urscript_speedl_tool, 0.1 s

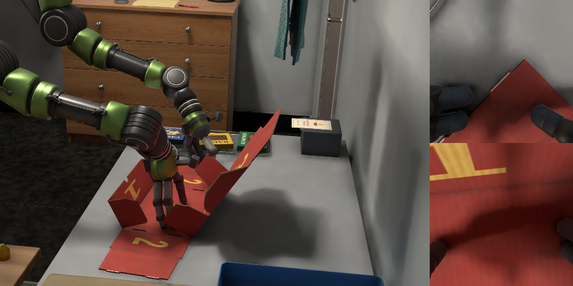R -66 687 1248, 24 97 -7, -22 -2 -98, 105, tips 0 -61 145, 12 60 147, -12 63 145. L 0 699 1529, 25 97 -5, 47 -16 -87, 49, tips 0 33 129, 12 -31 131, -12 -34 130. Camera 1486, 1 38 92, 100 -3 0

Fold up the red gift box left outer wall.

speedl(in_tool([0.000, 0.001, 0.000, 0.00, 0.00, 0.00]), a=5) # right
rq_move(46) # right
set_thumb([0.000, 0.000, 0.000]) # right
set_index([0.000, 0.000, 0.000]) # right
set_middle([0.000, 0.000, 0.000]) # right
speedl(in_tool([-0.004, 0.019, 0.006, 0.00, 0.00, 0.00]), a=5) # left
rq_move(158) # left
set_thumb([0.000, 0.000, 0.000]) # left
set_index([0.000, 0.000, 0.000]) # left
set_middle([0.000, 0.000, 0.000]) # left
